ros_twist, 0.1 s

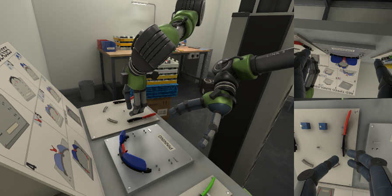R 356 -192 58, 0 -14 -99, 6 99 -14, 16, tips 0 -17 146, 12 16 147, -12 16 147. L 277 -22 51, 77 -28 -57, 29 95 -6, 126, tips 0 75 145, 12 -74 147, -12 -74 147. Base. Camera 614 184 313, -59 -69 -43, -77 63 4

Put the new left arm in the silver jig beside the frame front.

right_twist: {linear: {x: -0.002, y: -0.005, z: -0.024}, angular: {x: 0.00, y: 0.00, z: 0.00}}
right_gripper: {position: 0.017}
right_thumb: {thumb_x: 0.000, thumb_y: 0.000, thumb_z: 0.000}
right_index: {index_x: 0.000, index_y: 0.000, index_z: 0.000}
right_middle: {middle_x: 0.000, middle_y: 0.000, middle_z: 0.000}
left_twist: {linear: {x: 0.000, y: 0.000, z: 0.000}, angular: {x: 0.00, y: 0.00, z: 0.00}}
left_gripper: {position: 0.126}
left_thumb: {thumb_x: 0.000, thumb_y: 0.000, thumb_z: 0.000}
left_index: {index_x: 0.000, index_y: 0.000, index_z: 0.000}
left_middle: {middle_x: 0.000, middle_y: 0.000, middle_z: 0.000}
cmd_vel: {linear: {x: 0.000, y: 0.000}, angular: {z: 0.00}}
